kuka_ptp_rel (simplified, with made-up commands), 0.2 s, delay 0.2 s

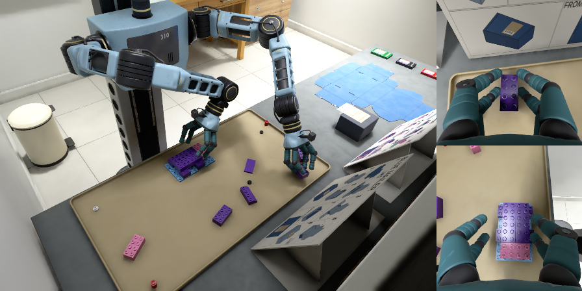R joints 105 -6 -118 86 -77 100 82, 405 -47 98, 4 -62 -79, -100 -6 -1, 70, tips 19 -43 132, 19 43 131, -19 45 131, -19 -44 131. L joints 97 36 -122 78 -112 34 -37, 682 211 60, 62 -9 -78, -14 -99 0, 22, tips 19 19 131, 19 -19 131, -19 -22 132, -19 22 132. Torso joints 617. Base. Camera 987 -468 805, -53 48 -70, 64 77 4

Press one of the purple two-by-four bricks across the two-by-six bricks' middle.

R: PTP_REL {A1 2.19, A2 7.87, A3 -3.63, A4 4.16, A5 -5.45, A6 -3.54, A7 -7.00}
R: GRIP(50.7)
R: SET_thumb({thumb_x 0.0, thumb_y 0.2, thumb_z 0.0})
R: SET_index({index_x 0.0, index_y 0.5, index_z 0.0})
R: SET_middle({middle_x 0.0, middle_y 0.5, middle_z 0.2})
R: SET_ring({ring_x 0.0, ring_y -0.5, ring_z 0.2})
L: PTP_REL {A1 2.72, A2 -1.67, A3 1.14, A4 9.27, A5 -3.75, A6 7.78, A7 10.94}
L: GRIP(21.7)
L: SET_middle({middle_x 0.0, middle_y 2.4, middle_z -1.0})
L: SET_ring({ring_x 0.0, ring_y -2.1, ring_z -1.1})
